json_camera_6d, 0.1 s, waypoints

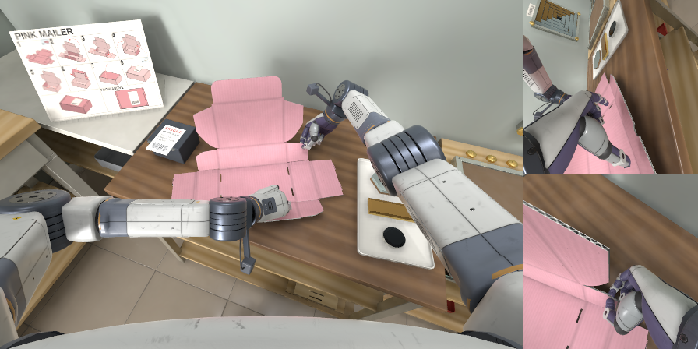R 134 -83 822, -43 87 25, -11 -32 94, 0, tips 18 37 107, 20 50 108, 7 45 63, -10 43 56, -22 42 51. L 15 89 665, -13 8 99, -97 20 -15, 72, tips 16 13 123, 16 -105 123, 6 -44 74, -10 -40 66, -21 -39 60. Base. Head 0 55. Camera 657, 0 -58 -81
{"right": {"position": [0.134, -0.083, 0.822], "rotation": [-0.897, -0.378, -0.229, -0.105, -0.320, 0.941], "gripper": 0.000, "thumb": [0.018, 0.037, 0.107], "index": [0.020, 0.050, 0.108], "middle": [0.007, 0.045, 0.063], "ring": [-0.010, 0.043, 0.056], "little": [-0.022, 0.042, 0.051]}, "left": {"position": [0.015, 0.089, 0.665], "rotation": [0.211, 0.976, -0.050, -0.968, 0.201, -0.148], "gripper": 0.072, "thumb": [0.016, 0.013, 0.123], "index": [0.016, -0.105, 0.123], "middle": [0.006, -0.044, 0.074], "ring": [-0.010, -0.040, 0.066], "little": [-0.021, -0.039, 0.060]}, "base": [0.000, 0.000, 0.000], "head": [-0.001, 0.952]}

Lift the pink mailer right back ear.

{"right": {"position": [0.134, -0.080, 0.823], "rotation": [-0.899, -0.377, -0.223, -0.103, -0.313, 0.944], "gripper": 0.000, "thumb": [0.019, 0.051, 0.098], "index": [0.022, 0.036, 0.097], "middle": [0.007, 0.045, 0.063], "ring": [-0.010, 0.043, 0.056], "little": [-0.021, 0.041, 0.051]}, "left": {"position": [0.014, 0.089, 0.665], "rotation": [0.211, 0.976, -0.050, -0.968, 0.202, -0.148], "gripper": 0.071, "thumb": [0.016, 0.012, 0.123], "index": [0.016, -0.105, 0.123], "middle": [0.006, -0.043, 0.075], "ring": [-0.010, -0.040, 0.066], "little": [-0.021, -0.039, 0.060]}, "base": [0.000, 0.000, -0.001], "head": [-0.007, 0.950]}
